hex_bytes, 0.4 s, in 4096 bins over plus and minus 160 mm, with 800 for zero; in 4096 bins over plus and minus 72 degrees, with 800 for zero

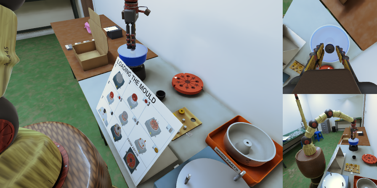R -46 389 826, 0 100 0, 20 1 98, 46. Base. Camera 613, 1 69 73, 100 -1 0

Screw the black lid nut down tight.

7FF8008017FC8062B1F4D800800800
